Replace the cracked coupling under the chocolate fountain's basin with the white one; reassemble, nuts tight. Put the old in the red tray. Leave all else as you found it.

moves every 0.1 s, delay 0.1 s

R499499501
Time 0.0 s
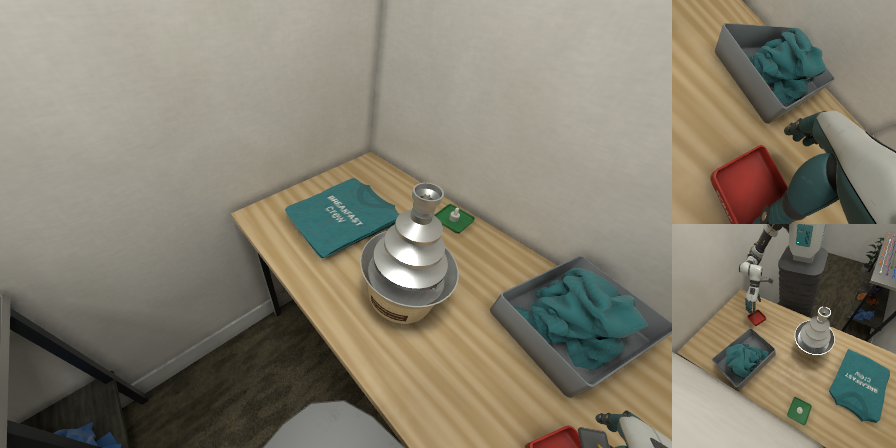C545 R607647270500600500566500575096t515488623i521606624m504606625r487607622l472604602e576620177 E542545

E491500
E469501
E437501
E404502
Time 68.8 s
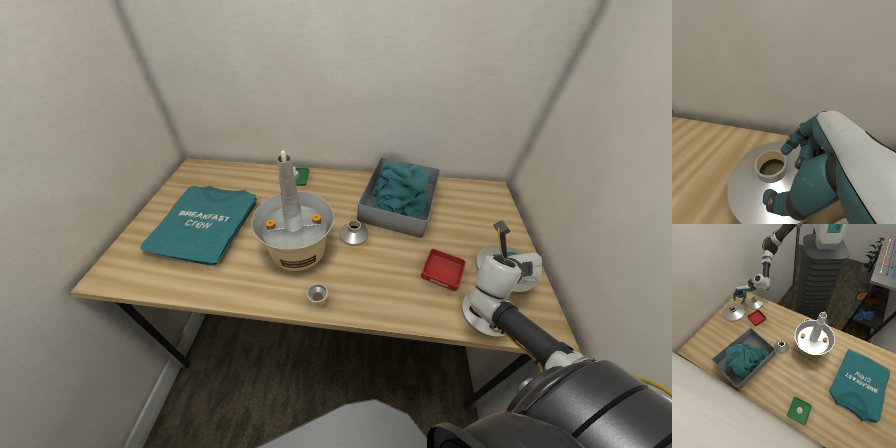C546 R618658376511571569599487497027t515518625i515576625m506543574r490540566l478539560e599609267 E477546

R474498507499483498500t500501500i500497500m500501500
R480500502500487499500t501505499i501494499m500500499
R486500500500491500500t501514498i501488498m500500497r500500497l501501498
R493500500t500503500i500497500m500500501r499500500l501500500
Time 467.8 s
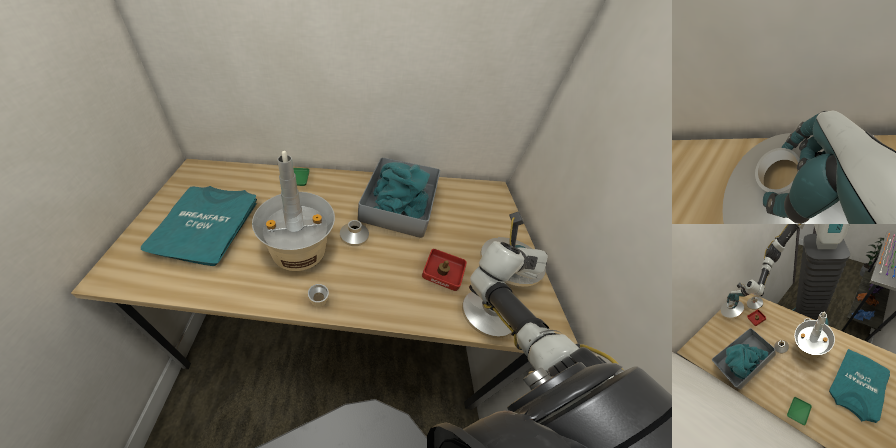C546 R633663384521567571596500471032t514514624i515578625m506544566r491540558l479540553e590613279 E477546

R499495500
Rm500501498r499501499l500501499
hold
hold
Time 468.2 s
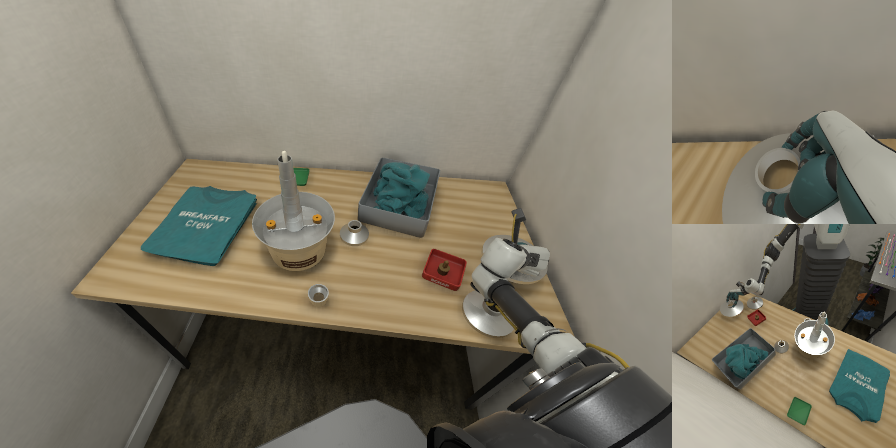C546 R633661384521567571596500471033t514514624i515578625m506545563r490542556l478542551e591612279 E477546

Rr500502499l500501499
hold
R499498498
hold
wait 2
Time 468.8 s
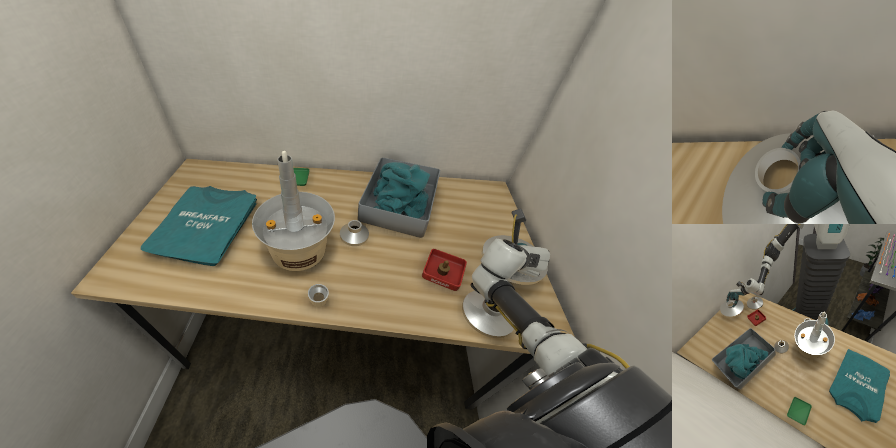C546 R633662384521567571596500471033t514514624i515578625m506545563r490543556l478542551e591612279 E477546

R492492500500499500500
R484486501500497500500
R472478502500494500500
R463471503500492500500
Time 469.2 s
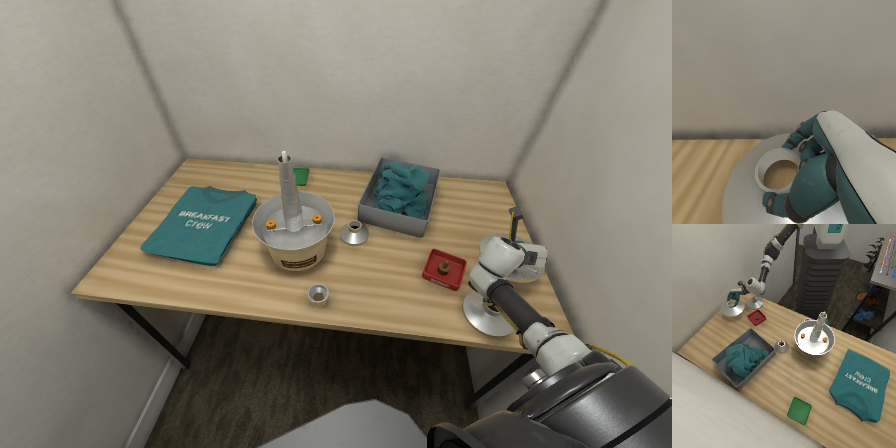C546 R627657384518567572597500475033t515514624i515578625m506545563r490543556l478542551e593611277 E477546

R457466504500491500500
R454464504500490500500
R452464504500489500500
R453464504500489500500
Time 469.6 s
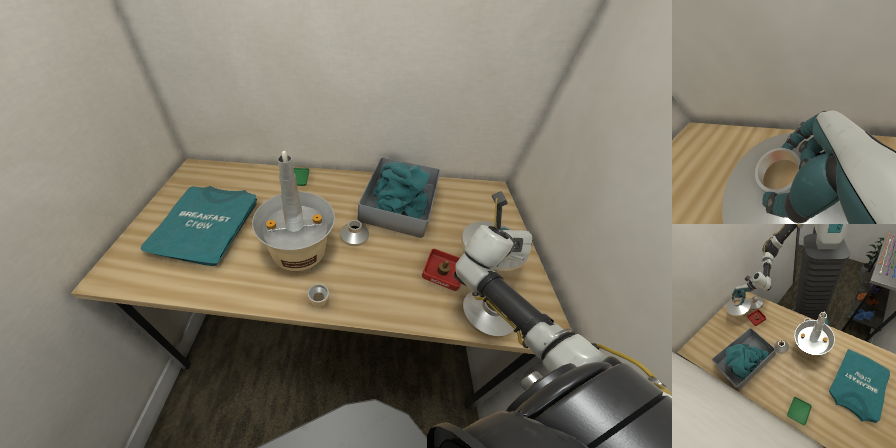C546 R609644386509567574599500489033t515514624i515578625m506545563r490543556l478542551e596610275 E477546

R453463505500490500500
R453463505500490500500
R452464505500490500500
R452465505500489500500
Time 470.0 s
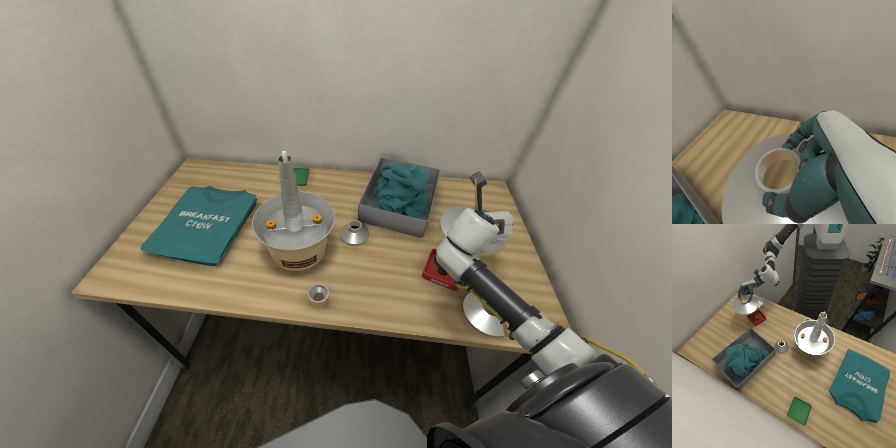C546 R592632388500567574600500501033t515514624i515578625m506545563r490543556l478542551e594611277 E477546

R453464505501489500500
R453464505501489500500
R452464504500490500500
R452464504500489500500
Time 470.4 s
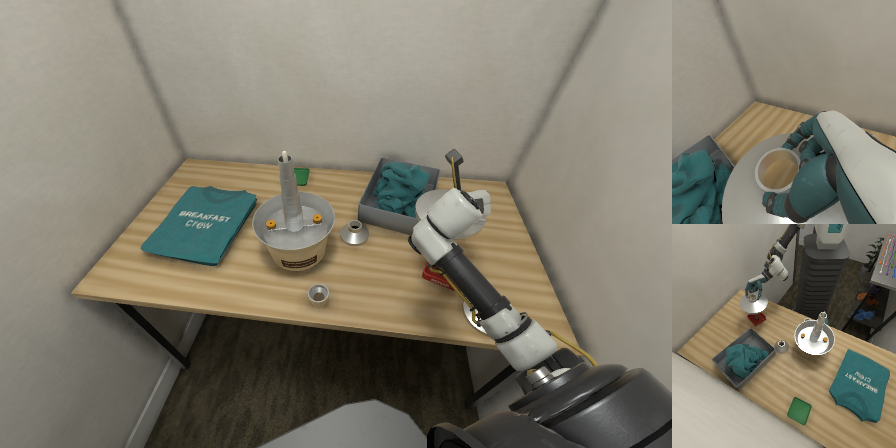C546 R571616390487567573598500517033t515514624i515578625m506545563r490543556l478542551e580619283 E477546

R452463504500487500500
R453463504500485500500
R454462503500484500500
R455462502500483500500
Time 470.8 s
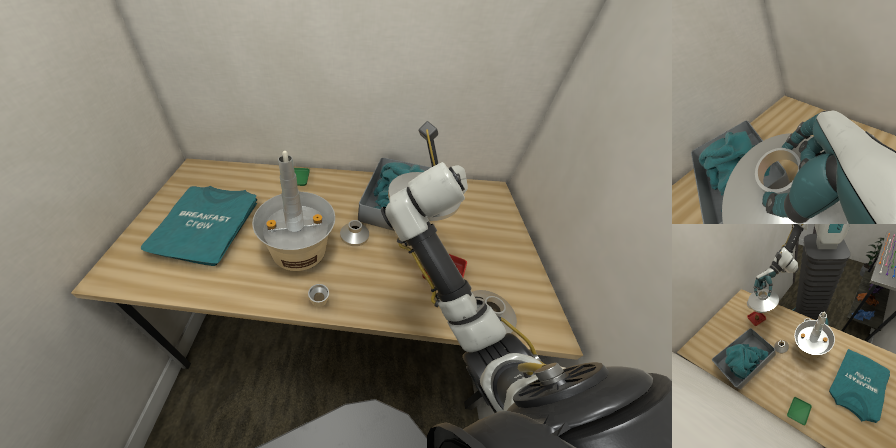C546 R552602391474567569593500536033t515514624i515578625m506545563r490543556l478542551e563622292 E477546

R455462502501482500500
R454462502501481500500
R454462502500482501500
R454462502500482501500
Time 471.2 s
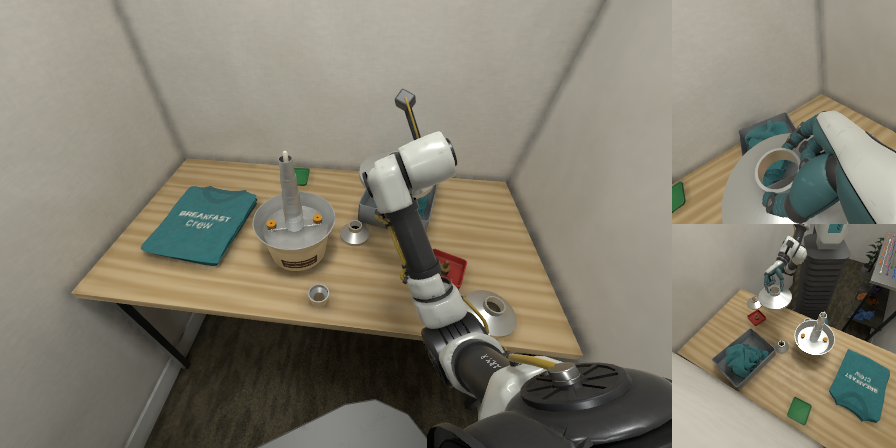C546 R535589392459567562583500556033t515514624i515578625m506545563r490543556l478542551e551621299 E477546

R454461503500482500500
R454462503500482500500
R455465503500482500500
R453470504501482500500
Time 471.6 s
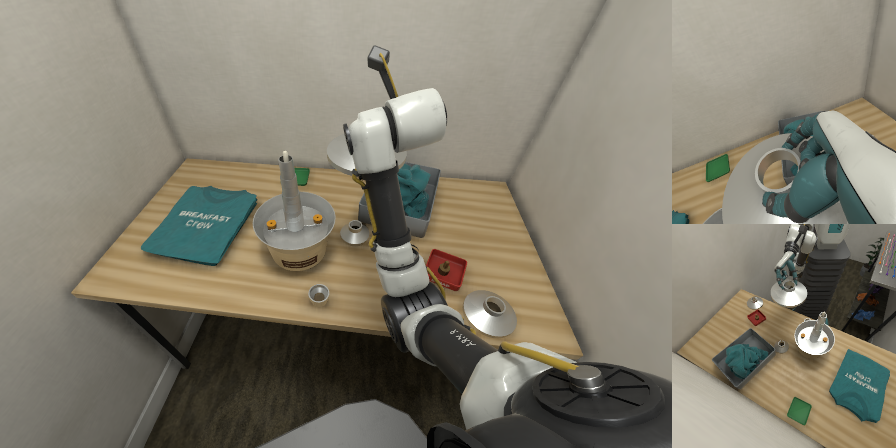C546 R514573393443567547564500577033t515514624i515578625m506545563r490543556l478542551e531610311 E477546

R452481506501482500500
R449493509500482501500
R448505512500483501500
R447512514500483501500
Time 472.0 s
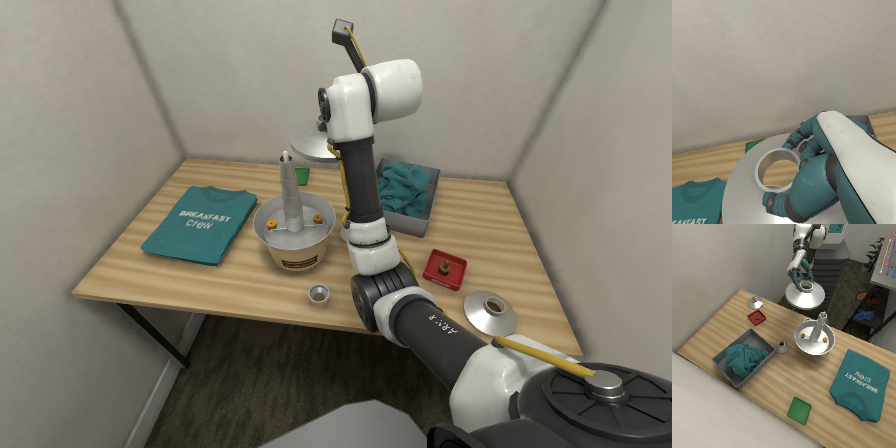C546 R494570397433567532543500590033t515514624i515578625m506545563r490543556l478542551e519604314 E477546

R449514514501484500500
R452513513501485500500
R463510510501488500500
R476507506500492501500
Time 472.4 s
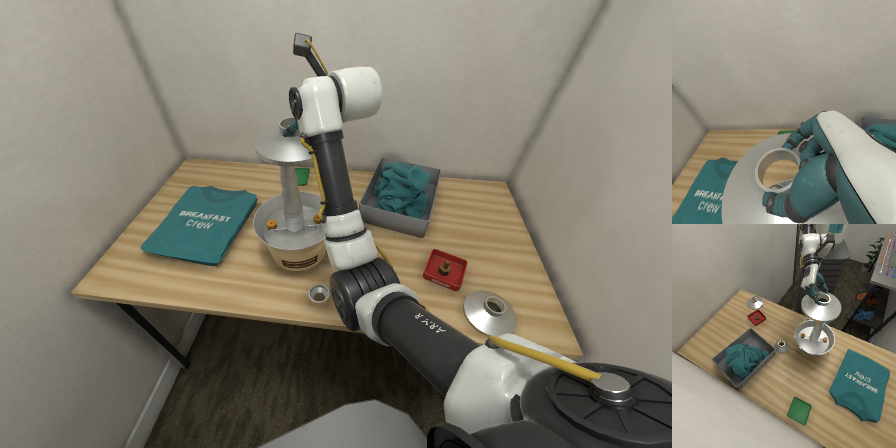C546 R476575401429567519525500597033t515514624i515578625m506545563r490543556l478542551e513602313 E477546

R488502502
hold
hold
hold
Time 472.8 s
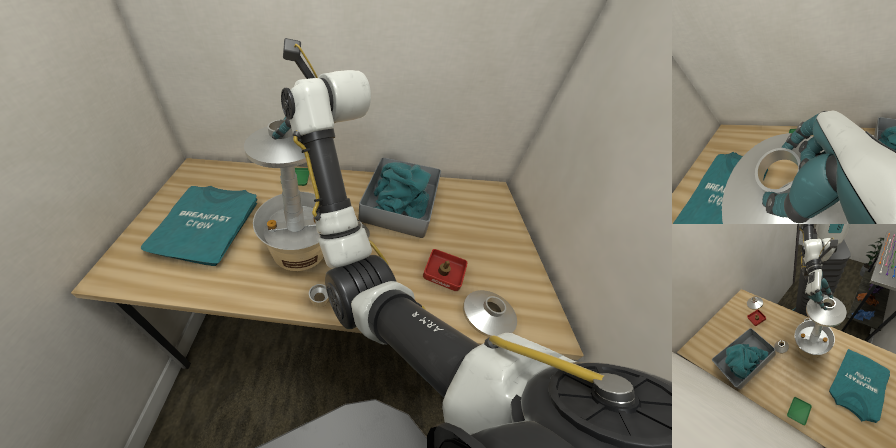C546 R472577403427567515520500598033t515514624i515578625m506545563r490543556l478542551e511601313 E477546

hold
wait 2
R500498498
hold
hold
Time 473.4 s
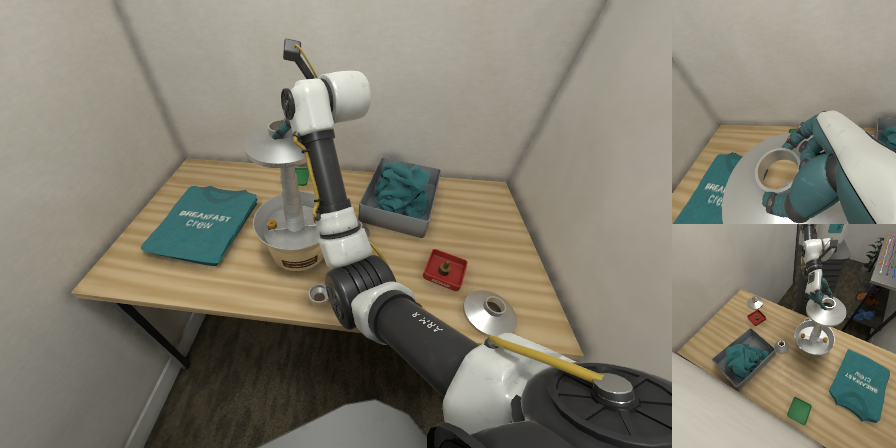C546 R472577403427567515521500598033t515514624i515578625m506545563r490543556l478542551e511601313 E477546

R500499498
R501501498501499500500
R501505498
R500511498
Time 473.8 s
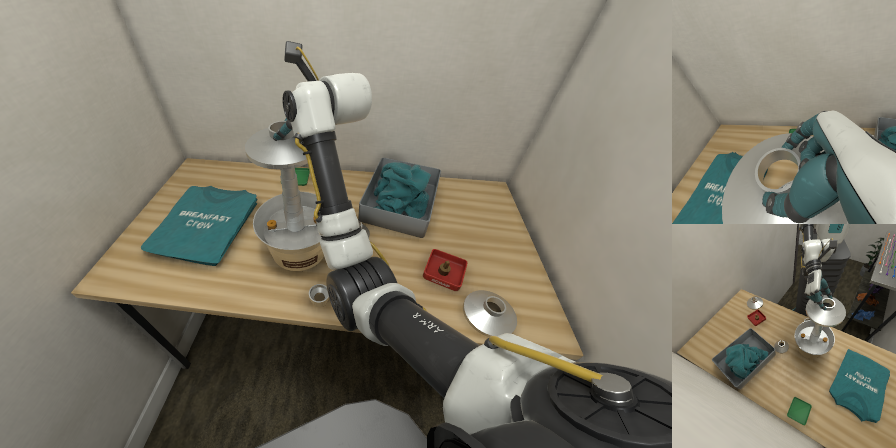C546 R472579403427567515520500598033t515514624i515578625m506545563r490543556l478542551e512602313 E477546

R499523498
R499534498
R500540498
R500543498
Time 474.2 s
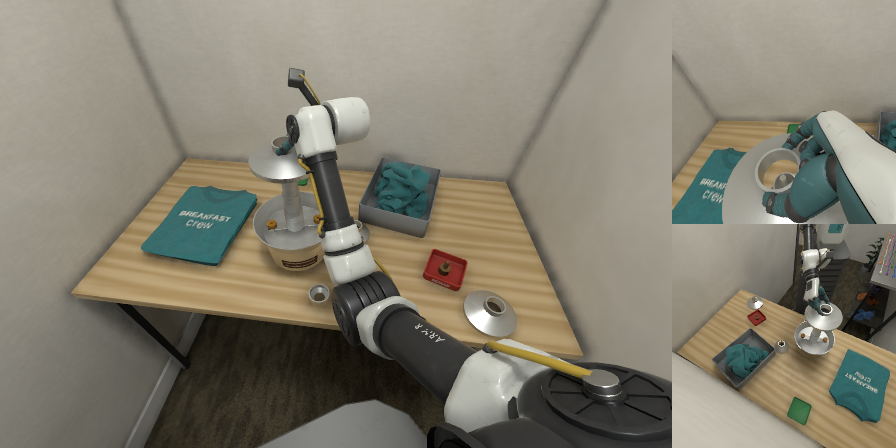C546 R472591403427567515520500598033t515514624i515578625m506545563r490543556l478542551e514609308 E477546

R500545498
R499544498
R500543499
R500542498
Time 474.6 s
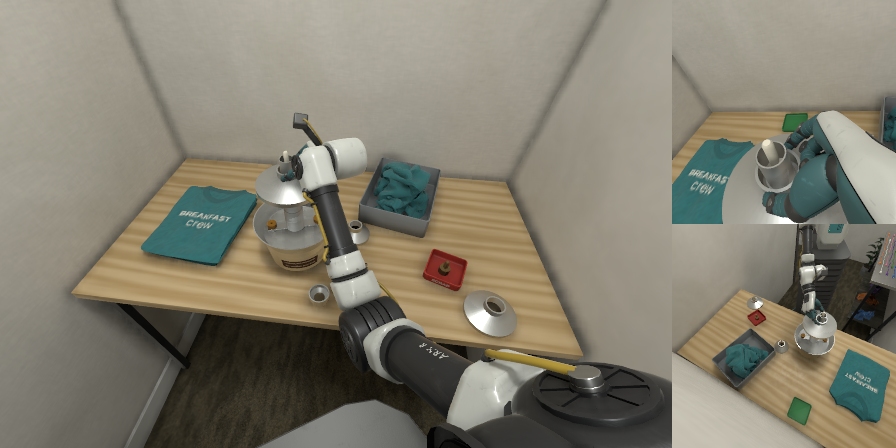C546 R472608402427567515520500598033t515514624i515578625m506545563r490543556l478542551e517614302 E477546

R500536498
R499529498
R499520499
R500514499
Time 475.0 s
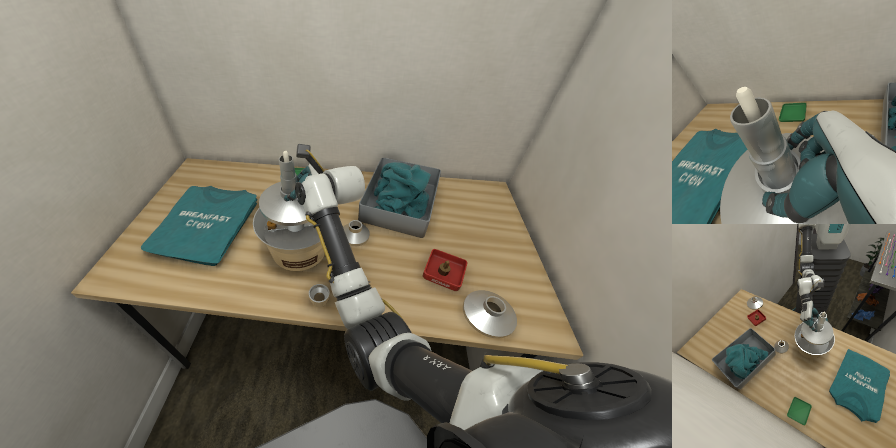C546 R472622402427567515519500598033t515514624i515578625m506545563r490543556l478542551e519619297 E477546

R500510499
R500509498
R499509498
R499509498
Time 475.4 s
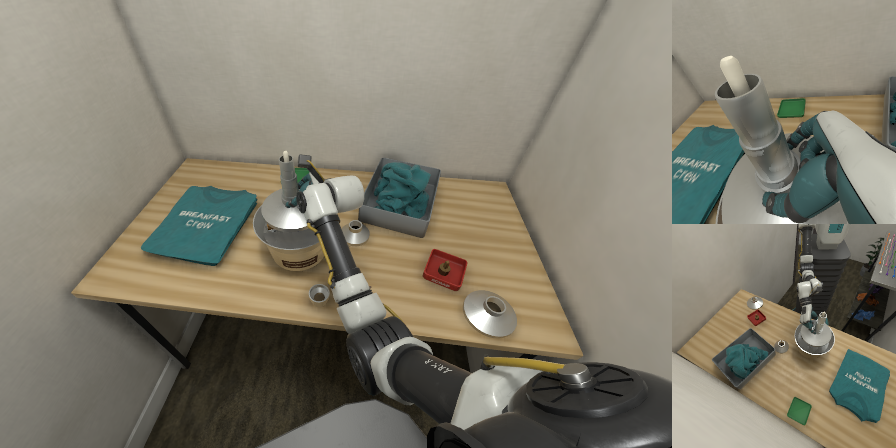C546 R472628403427567515520500598033t515514624i515578625m506545563r490543556l478542551e520620295 E477546

R499509499
R500508499
R500506499
R500503498
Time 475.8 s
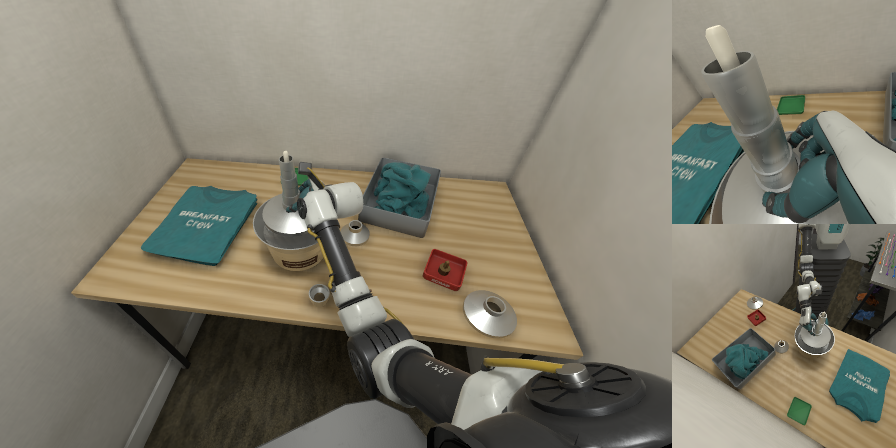C546 R472632403427567515520500598033t515514624i515578625m506545563r490543556l478542551e521621295 E477546

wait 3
Rt501511499i501488499
Rt499500500i500499500
Rt500498500i500502500
Rt500496500i500504500
R499499499t500492500i500509500m500499503r500499502l500499501
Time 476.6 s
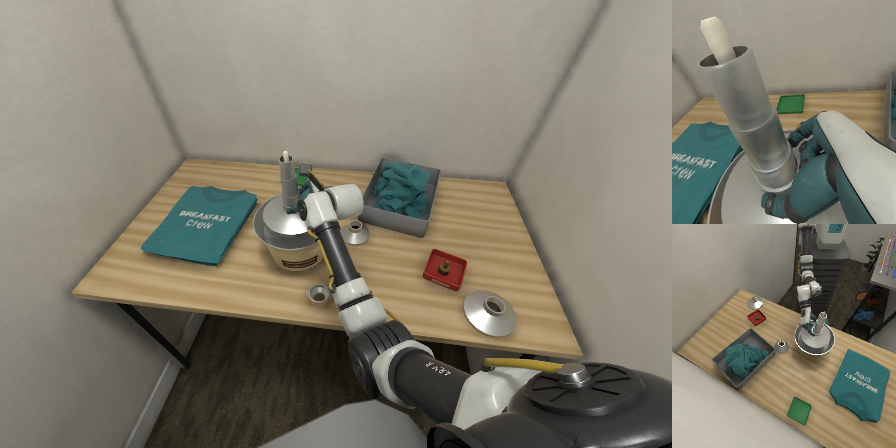C546 R472633403427567515520500598036t515512624i515580625m506545563r490543556l478542551e521621295 E477546

Rt500492500i500509500m500499507r500497504l501497503
Rt500495500i500505500m500499508r500499505l501498506
Rt500499500m500499507r500499503l500499504
R502496498m500500505r500501504l500500502
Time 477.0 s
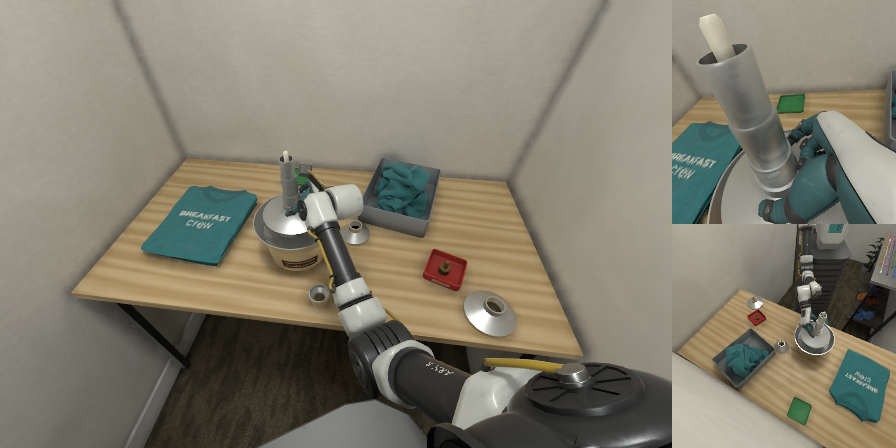C546 R472633403427567515520500598047t515504624i515589625m506543571r490541561l478540555e521621295 E477546

R506491497l500500502
R515485495500501500500r500501503
R524479493m500500501r500500502
R532480489500504499500l500500502
